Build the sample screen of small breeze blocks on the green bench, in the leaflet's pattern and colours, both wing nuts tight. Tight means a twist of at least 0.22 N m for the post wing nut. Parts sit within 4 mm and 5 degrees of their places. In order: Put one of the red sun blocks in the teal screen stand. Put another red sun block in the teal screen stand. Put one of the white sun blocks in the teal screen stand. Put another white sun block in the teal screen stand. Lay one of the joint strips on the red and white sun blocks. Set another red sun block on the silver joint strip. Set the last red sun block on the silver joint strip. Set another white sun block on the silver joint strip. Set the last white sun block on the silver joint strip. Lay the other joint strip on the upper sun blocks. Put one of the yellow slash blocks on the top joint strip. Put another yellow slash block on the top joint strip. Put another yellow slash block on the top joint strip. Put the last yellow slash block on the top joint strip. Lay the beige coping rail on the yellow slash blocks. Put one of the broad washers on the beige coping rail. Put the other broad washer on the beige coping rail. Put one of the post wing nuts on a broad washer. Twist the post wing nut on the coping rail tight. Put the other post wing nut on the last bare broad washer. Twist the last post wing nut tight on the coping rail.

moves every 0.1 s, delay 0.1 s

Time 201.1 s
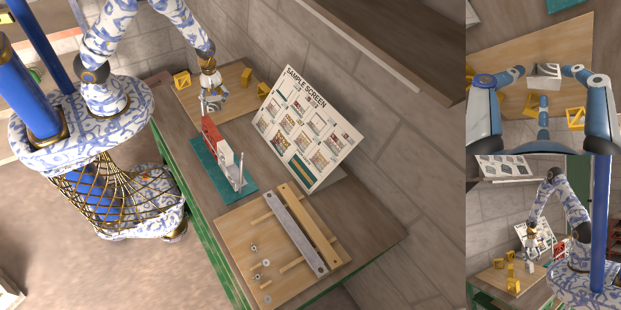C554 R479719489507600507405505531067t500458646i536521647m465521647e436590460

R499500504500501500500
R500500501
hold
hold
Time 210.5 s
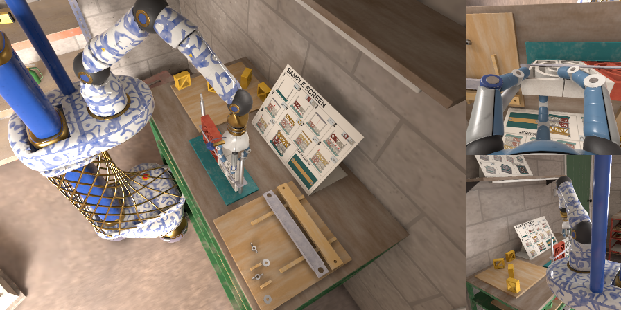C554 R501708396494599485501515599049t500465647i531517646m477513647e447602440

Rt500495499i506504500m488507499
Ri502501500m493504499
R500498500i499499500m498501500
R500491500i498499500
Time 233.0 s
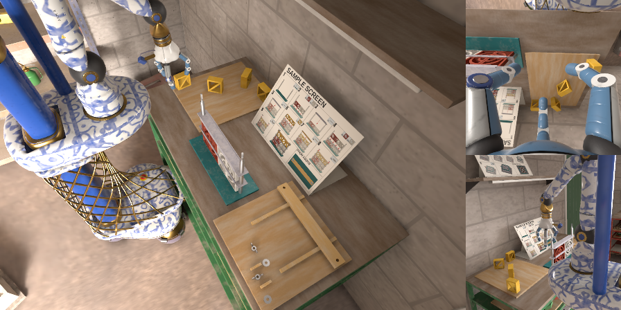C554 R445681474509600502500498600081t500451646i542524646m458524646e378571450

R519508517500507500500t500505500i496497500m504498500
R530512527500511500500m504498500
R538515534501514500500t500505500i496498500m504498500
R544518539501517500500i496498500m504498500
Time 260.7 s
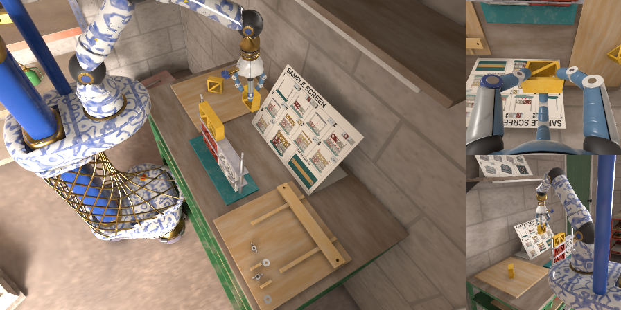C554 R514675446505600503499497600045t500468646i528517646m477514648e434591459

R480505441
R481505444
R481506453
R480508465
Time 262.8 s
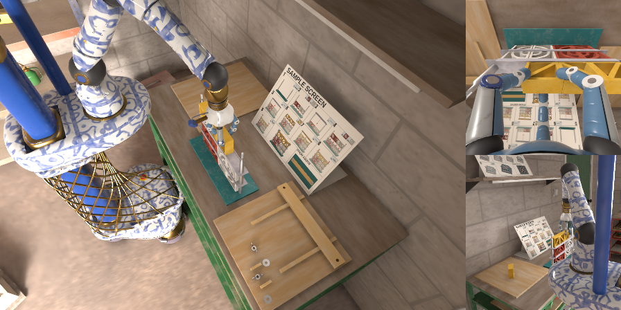C554 R492689411507600504501496600045t500468646i528516646m477513648e427586445

Rt500499501i500499501m507497498
R499501500m510495497
Rm513493495
Ri498500500m516492493
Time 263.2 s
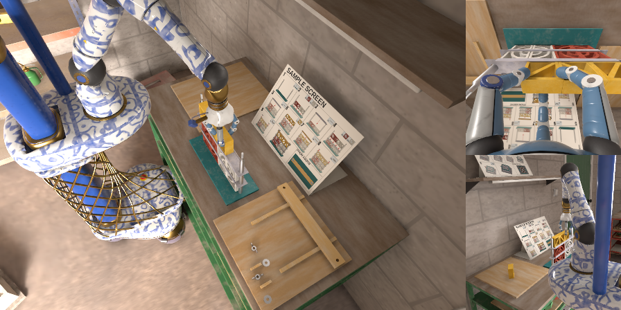C554 R492689412507600504501496600046t500467647i529515647m477513648e427586444

Rt500502499i497501499m516492493
Rt500504499i495502499m516492493
Rt500502500i499501500m505498499
R500501500t500501500m502499500
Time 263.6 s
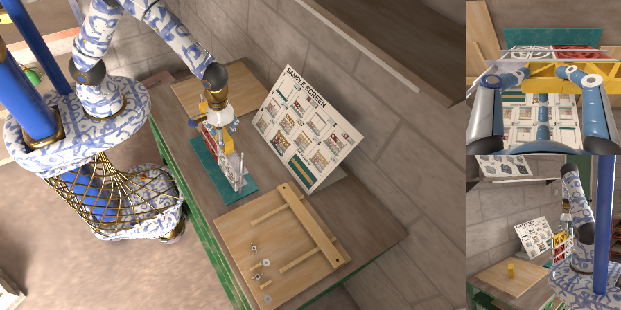C554 R492689412507600503502496600045t500466647i529515647m478513647e427586445

Rt500499500i501500500m499500500
Rt500498500i502501500m500500499
Rt500497500m499500499
Rt500496500i503502500m499501499
Rt500494500i505503500m495503500
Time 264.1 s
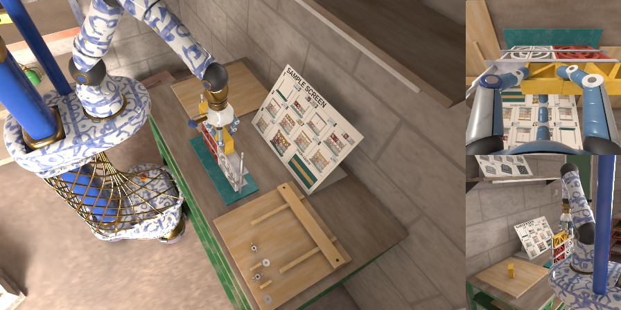C554 R492690412506600503501496600049t500465647i531515647m475514647e428586445

Rt500492499i506505499m487508499
Rt500496500i503504500m490506500
Rt500499500
R500498500t500502500i500501500m499501500
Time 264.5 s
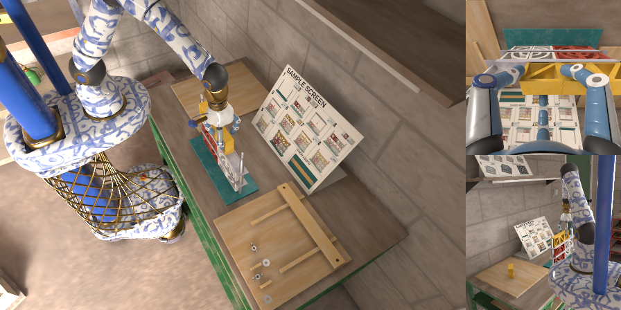C554 R492690412506600503501496600066t500457647i536520647m466520647e428586445

R500489500
R500480503500502500500
R498478517500509500500
R497480532500518500500
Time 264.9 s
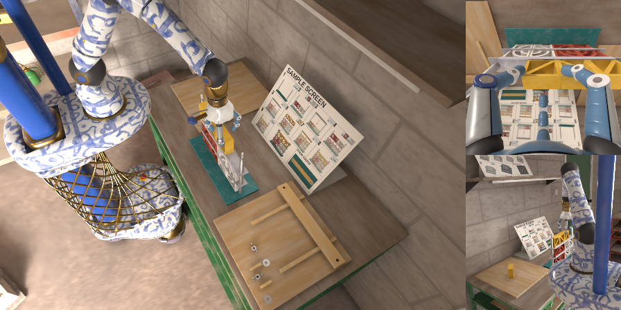C554 R492685412507600503503496600066t500459647i536520647m464521647e425584445

R496480547500526500500
R494481557500532500500
R494486562500535500500
R494493563501536501500
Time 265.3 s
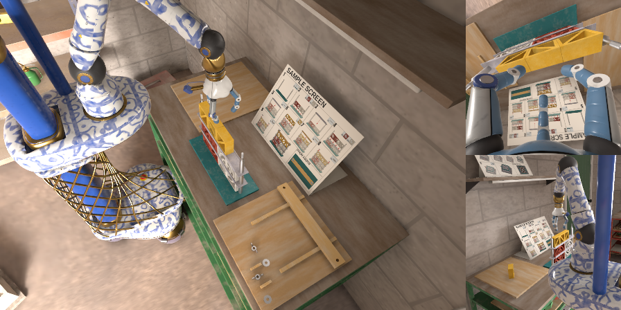C554 R490676431508600500539497592066t500459647i536520647m465521647e416579455

R494504563501536501500
R494515562501536500500e498503528
R494522560501536500500
R495526559501535500500
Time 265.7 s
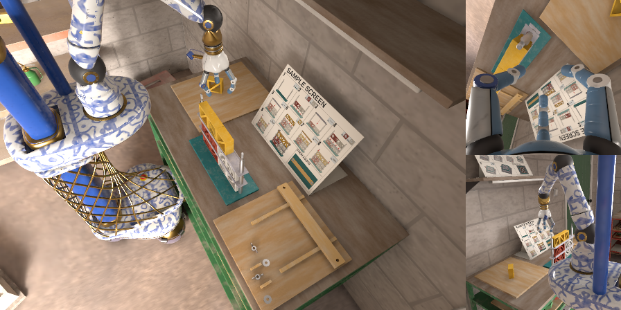C554 R487678459506600497582497558066t500459647i536520647m465521647e411578466

R495528558501535500500
R494528559501535499500
R494527558501534499500
R495527557501535499500
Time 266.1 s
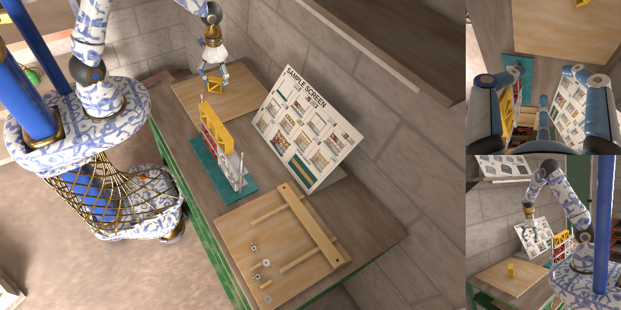C554 R484690485504600494600497507066t500459647i536520647m465521647e414583481

R495527558501535499500
R495528558502534499500
R495526555502533499500
R495525549502530499500
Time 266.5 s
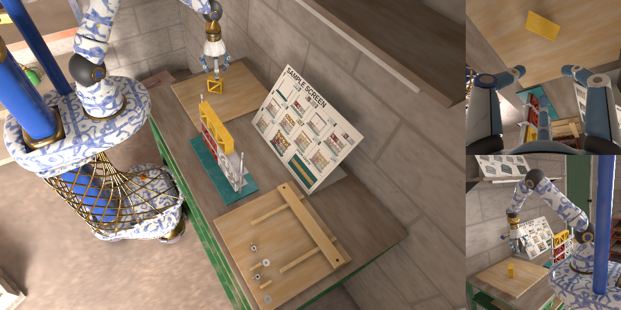C554 R481702511501600493590497456066t500459647i536520647m465521647e415594499

R497527535501521500500
R499528519501512500500
R500524508e504515511
R500517502
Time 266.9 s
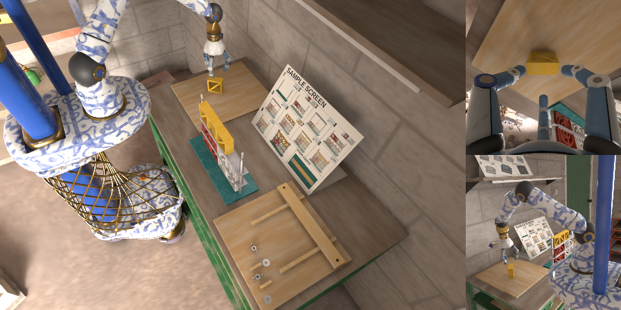C554 R479714527498600494570497429066t500459647i536520647m465521647e416606510

R500509500501500499500
hold
hold
hold
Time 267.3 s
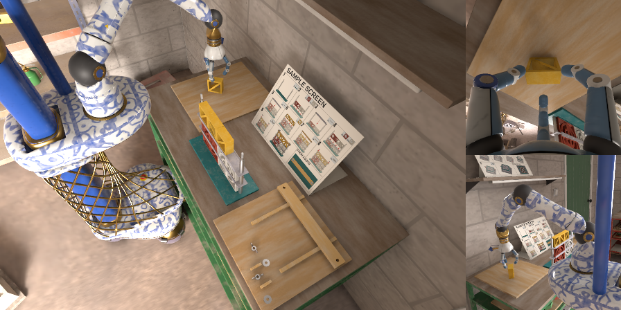C554 R479719528499600495569497428066t500459647i536520647m465521647e417608512

hold
R501505500500499500500
R501511500500497500500
R501512500
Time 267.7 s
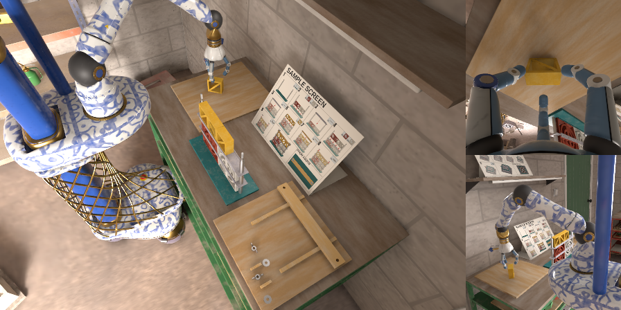C554 R479720528499600495570497429066t500459647i536520647m465521647e417609512

R500510500500499500500
R500509499
R500507499
R500504500
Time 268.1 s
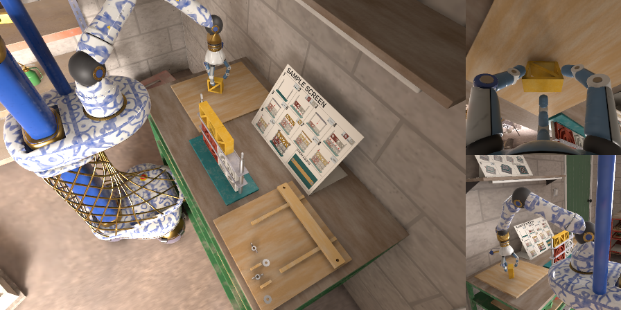C554 R480725527499600495571497430066t500459647i536520647m465521647e419611513

R500501500
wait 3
Rt500509500i492496500m510494501
hold
Ri493496500m511494500
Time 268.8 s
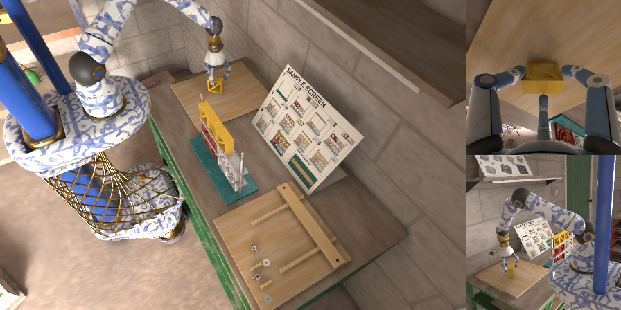C554 R480726527499600495571497430063t500461647i535520647m466520647e419612513

Rm509494499
Rm509494498
Rm512492497
Rt500502499i498500499m513492496
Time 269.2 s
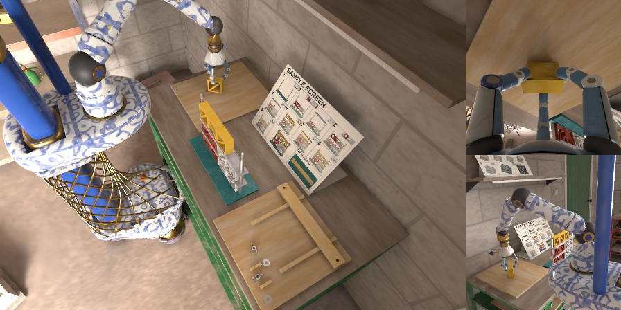C554 R480726527499600495571497430047t500467647i529516647m476514648e419612513

Rt500503499i497501499m514491495
Rt500504498i494503499m515490493
Rt500505498i492504499
Rt500506498i490505499m515489493
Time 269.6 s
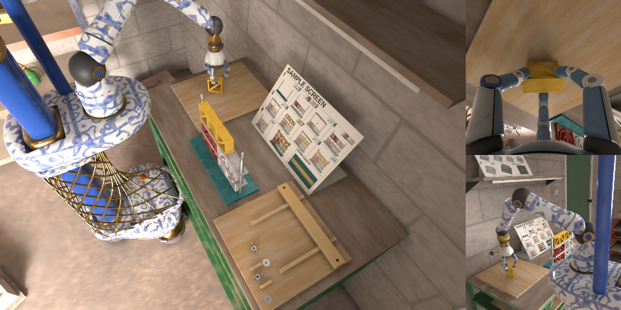C554 R480726527499600495571497430046t500467647i530515647m478513648e419612513

hold
R500498500
R500488500t500501501i499500500m504498498
R500475500m507497497
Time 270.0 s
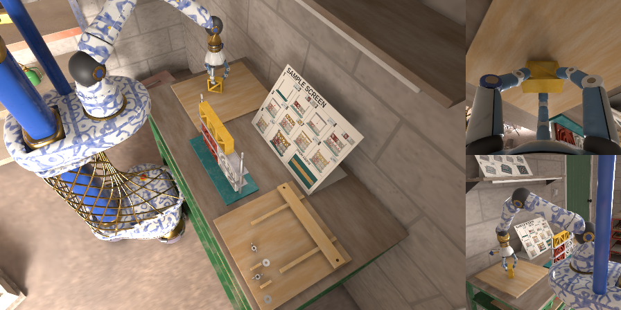C554 R480726528499600495571497430045t500467646i528516647m477513648e419612513

R500460500t500502501i498500499m510495495
R499450497500499500500t500503500i496502499m512494495
R492451485500493501500t500504499i494503498m514492493
R485459469499486501500t500505498i493504498m515491493
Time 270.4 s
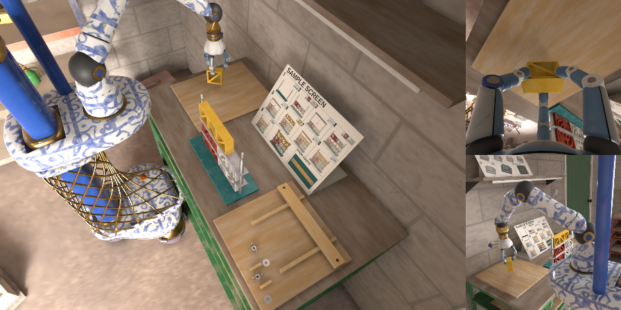C554 R479710527500600495572497431046t500467648i530515647m478514647e415603509

R478475455499479501500
R473489445499474501500
R471494441499472501500
R470494441499472501500t500500499i497501501m504495499
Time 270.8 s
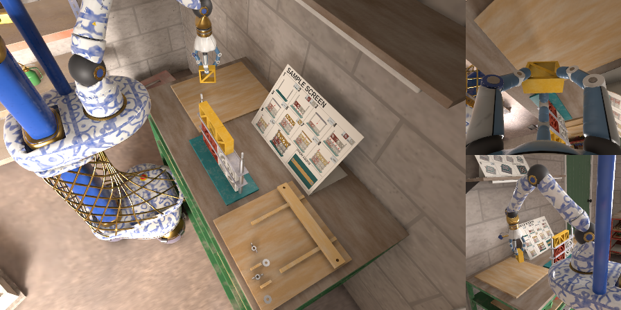C554 R471698509501600495589497455045t500468647i530516646m478514647e407587494

R470494440499472501500i495501501m506493498
R471495440499472501500i493502501m508491497
R472495441499472501500t500502500i492503501m512490496
R473494440499472501500t500504500i492504500m514491495
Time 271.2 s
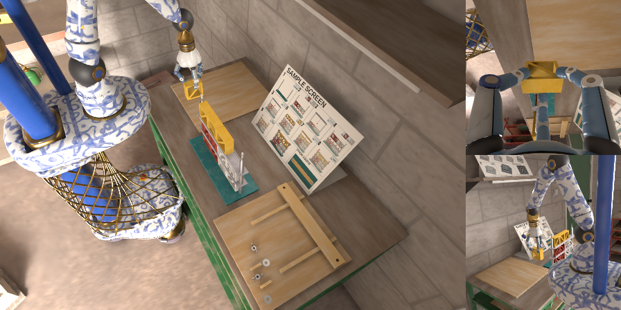C554 R458695482503600496600496496046t500466646i528515647m476512648e399575473

R479494438499472501500t500506499i493504498m516492493
R487493436498472501500
R497493435498472501500
R506492435499471501500
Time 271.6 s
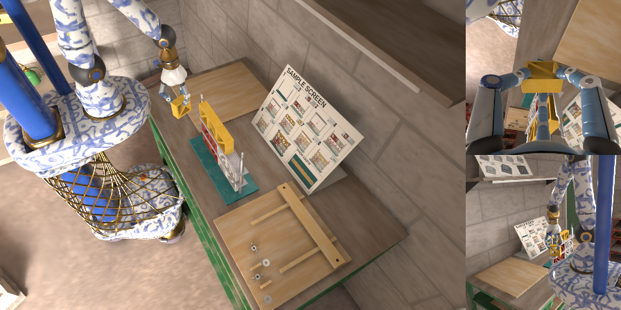C554 R449693455505600498592496538045t500467647i527516648m476512648e390571454

R514492436498472501500
R520492436498472500500
R523491437498472500500e542510509
R524491437498472500500e546514501
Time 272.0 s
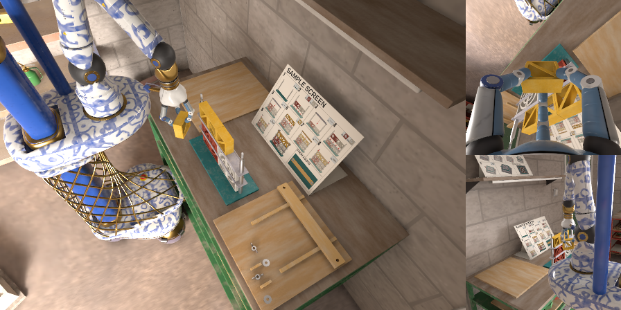C554 R455689428505600501567496574045t500468647i528516647m476513648e397572454

R525491437499472500500
R525492437499473500500
R525492439499473500500
R526493446499474500500
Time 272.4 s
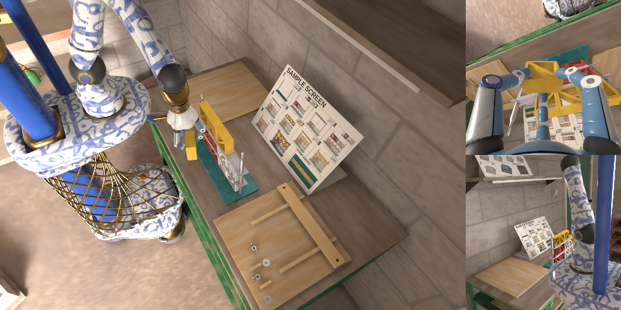C554 R466685401505600502531496595045t500468647i528516647m476513648e417579450

R532497465499481499500
R537502487499489499500
R538505505499495499500e523517500
R536506513
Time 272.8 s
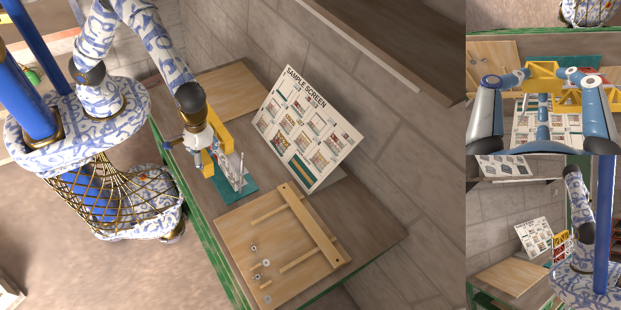C554 R479684385503600504502496600045t500468647i528516647m476513648e430588440

R527504513
R518502509
R508501505
R503500502
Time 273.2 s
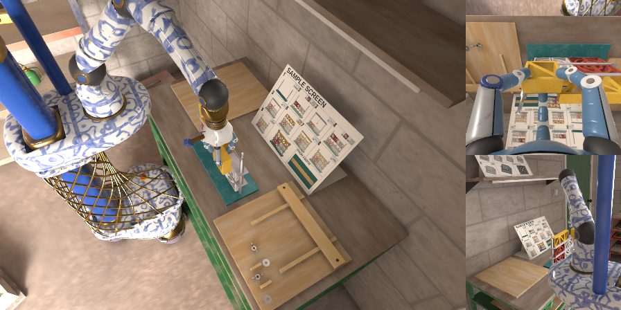C554 R492686390504600503501497600045t500468647i528516647m476513648e436593442

hold
hold
hold
R504500502502499500500
R508500503503499500500
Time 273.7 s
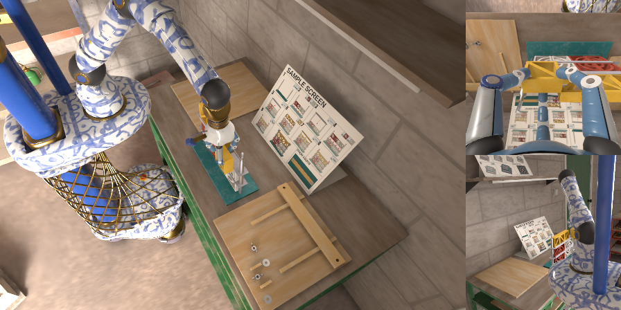C554 R492686391504600503501497600045t500468647i528516647m476513648e436593442

R510500504
R509500505
R508499506
R508499506
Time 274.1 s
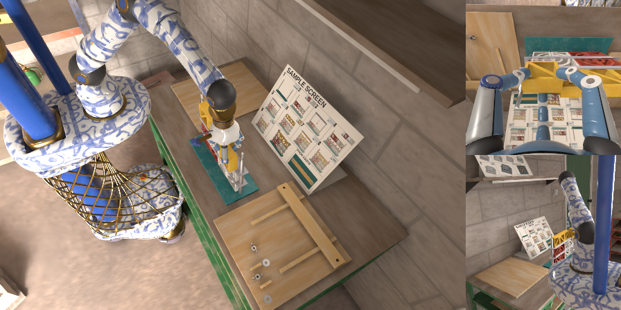C554 R496686393504600506500494600045t500468647i528516647m476513648e438595441

R509500506
R510501505
R507503504
R503504502
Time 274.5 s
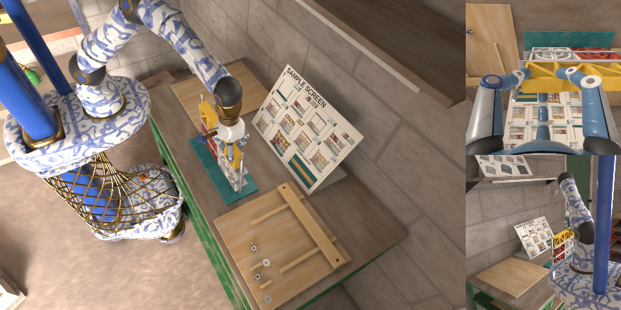C554 R500687395504600506500494600045t500468647i528516647m476513648e440597442

R501505501
R500505500
R500503500
hold
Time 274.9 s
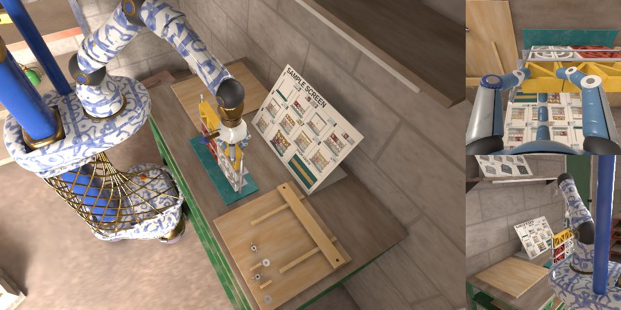C554 R501689396504600506500494600045t500468647i528516647m476513648e441598442

Rt500501500i500499499m507497497
Ri501499498m511496496
Rm514495495
Ri499500497m517493493
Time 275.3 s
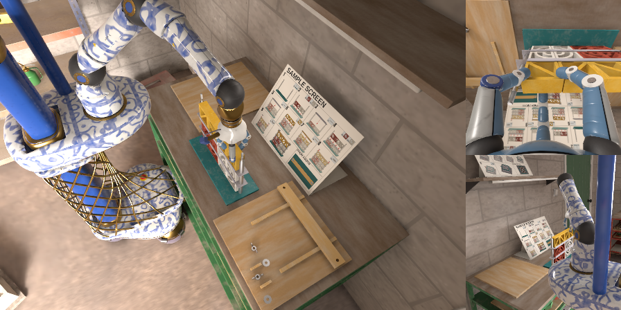C554 R501689396504600506500494600046t500467647i529515646m477514648e441598442

Rt500502499i497501499m516492493
Rt500503499i495502500
R500501500t500501500i498501502m504497499
Ri499500500m501499500
Rt500499500i501500499m500501500
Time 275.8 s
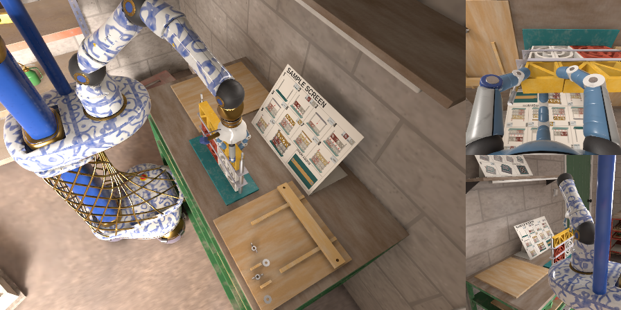C554 R501689396504600506501494600046t500467647i529515646m477514647e441598442

Rt500498500i502501499m500500499
Rt500497500i503501499m500501499
Rt500497500i503502500m499501500
Rt500494500i505503500m495503500
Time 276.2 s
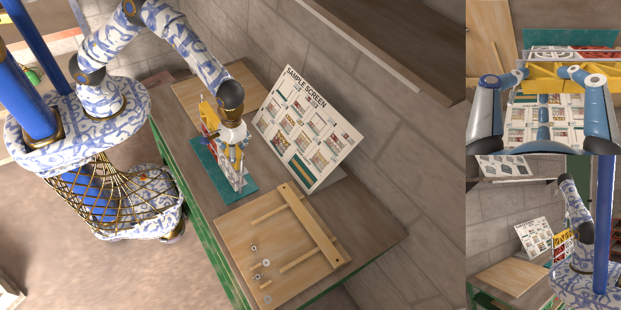C554 R501689396504600506500494600050t500465647i531516645m475515647e441598442

Rt500494500i507505501m487507499
Rt500496500i505504501m489506499
Ri501503501m493503499
R500498500i498501501m498500500
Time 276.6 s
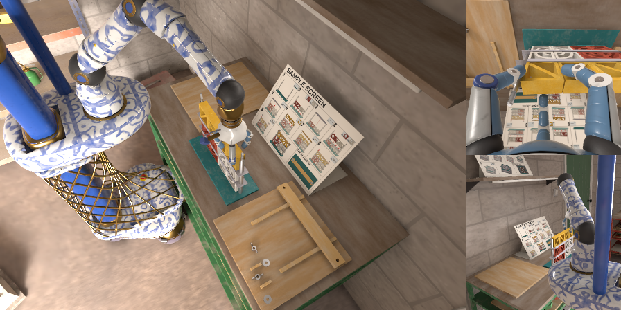C554 R501689396504600506500494600067t500459647i537520646m465521647e441598442

R499488500m500499500
R496479498
R481480493e488488502
R466486487500499501500
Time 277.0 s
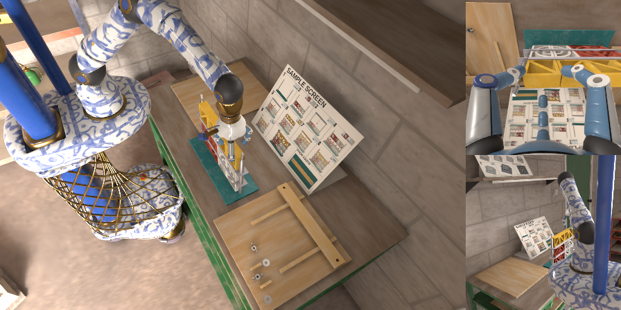C554 R499684395504600506500494600066t500459647i535521647m464520647e439596442

R458489485
R457492484
R467495488
R479497492
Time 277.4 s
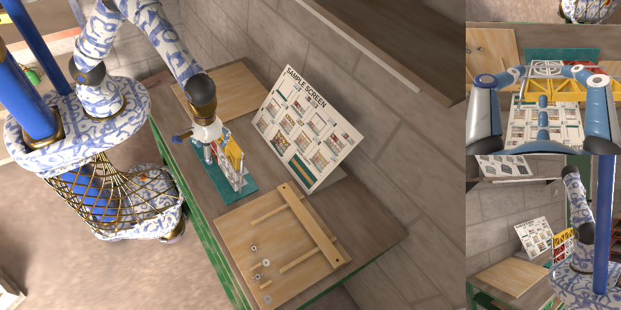C554 R482679388504600505500495600066t500459647i535521647m464520647e430588441

R491499496
R497499499
hold
hold
hold
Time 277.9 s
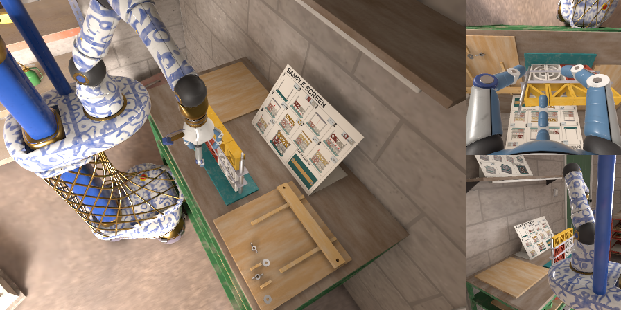C554 R478679387504600506500495600066t500459647i535521647m464520647e427586441

B499498500
B498493500
B497488500
B495483500
B493478501
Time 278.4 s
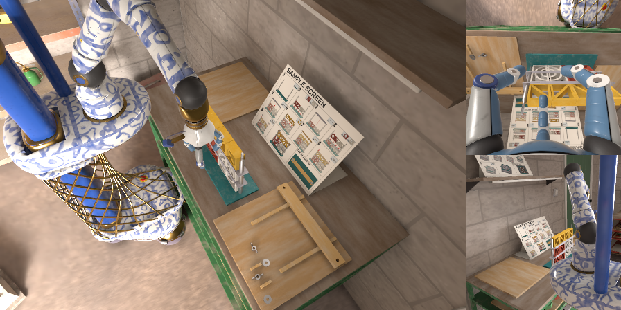C554 R479679384504600505500495600066t500459647i535521647m464520647e428586438

B492474501
B492470500
B491466500
B489463501
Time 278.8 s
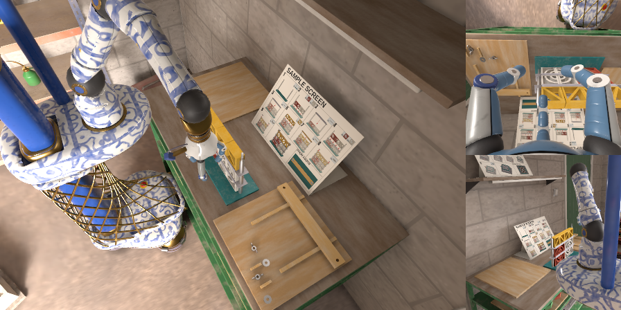C554 R481679373504600505499495600066t500459647i535521647m464520647e430586426

B488461501
B487458501
B487456501
B487454501
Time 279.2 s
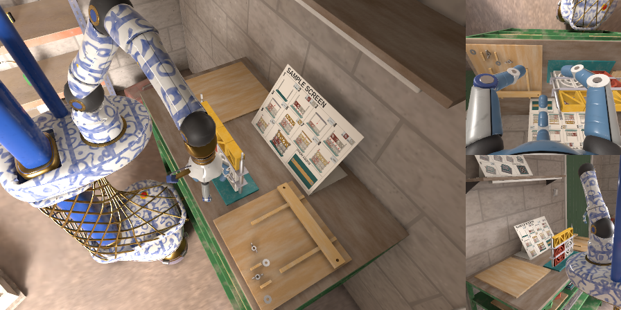C554 R485679355504600505499495600066t500459647i535521647m464520647e434586409

B487454501
B487455501
B487455501
R500500500 B487456500
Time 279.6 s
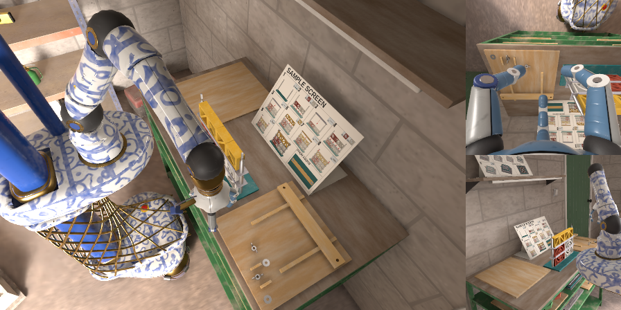C554 R490679335503600506499494600066t500459647i535521647m464520647e438586389

B487458500
B488461501
B489464501
B490467501
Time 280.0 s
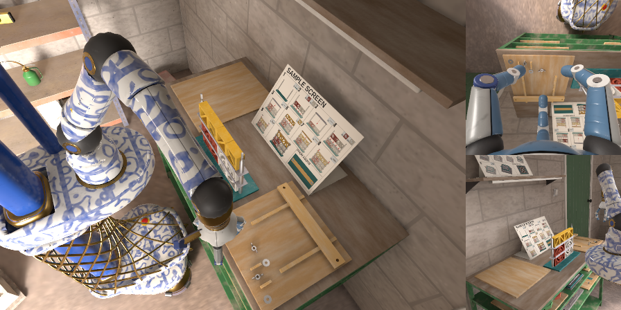C554 R494679316503600506499494600066t500459647i535521647m464520647e443586370

B492470501
B493474500
B494479500
B495484500
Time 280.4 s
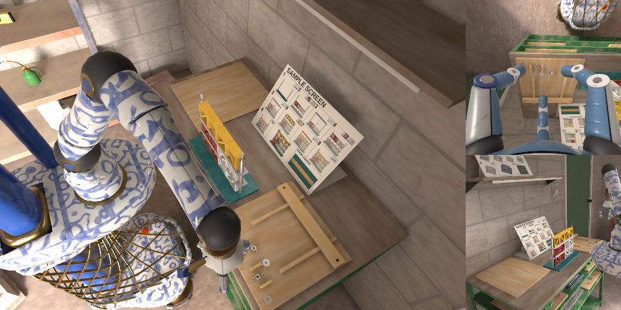C554 R498679303503600506498494600066t500459647i535521647m464520647e446586356

B496489500
B498494500
hold
hold
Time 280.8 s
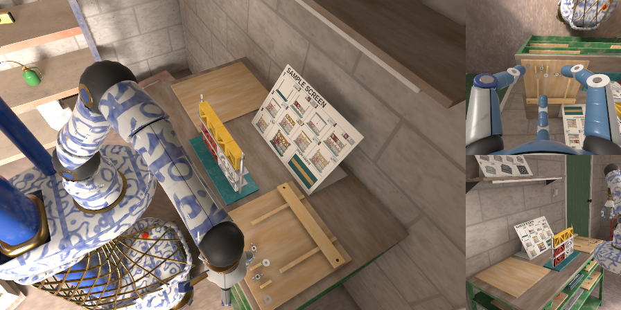C554 R498679297503600506498494600066t500459647i535521647m464520647e447586351

hold
hold
R508505507t500495500i504502500m496503500
R517511515t500493500i506503500m495504500
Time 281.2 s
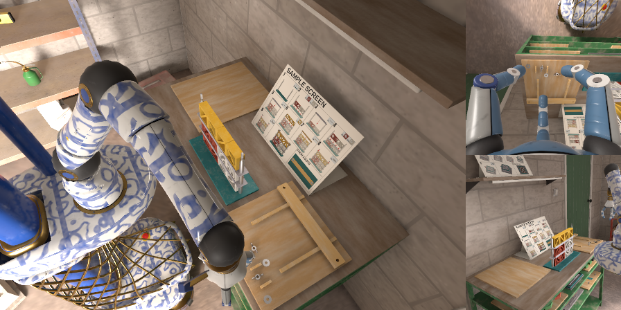C554 R499679297503600506498494600066t500459647i535521647m464520647e447586351

R528517524500501500500i506503500m495503500
R536522530499501499500
R542526535499501499500
R544528538e526522516
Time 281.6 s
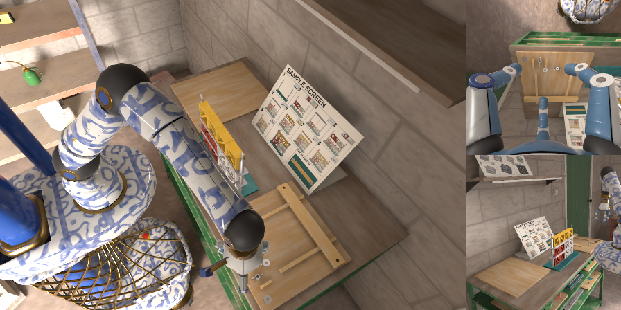C554 R510686307503600505499495600079t500452647i541524647m459524647e453590354

R545529540500501498500e527525518
R546529540499502498500
R546528539
R545529539500501498500
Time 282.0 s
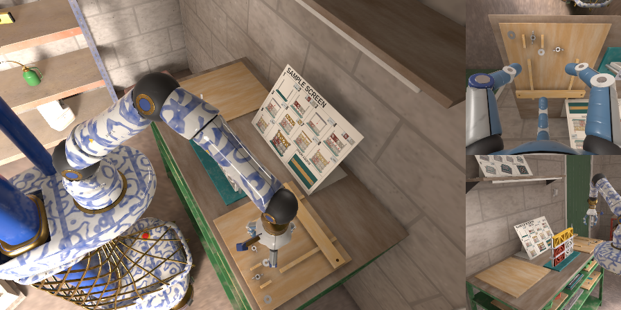C554 R530699325504600504501496600079t500452647i541524647m459524647e465602361

R545529539500501498500
R545528539500501498500
R543527536499501498500
R538527532
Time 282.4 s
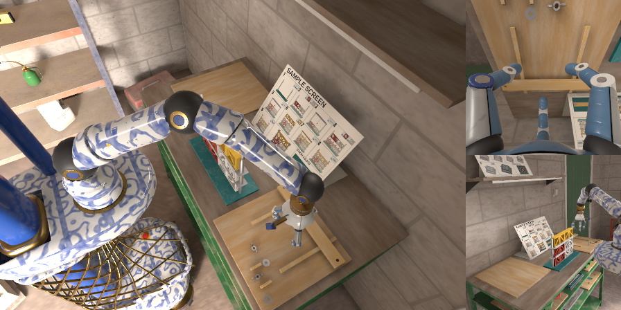C554 R549711342505600504503496600080t500452647i541524647m459524647e476619366

R526528522500501498500
R514529511
R506524504
R502518500e503513502
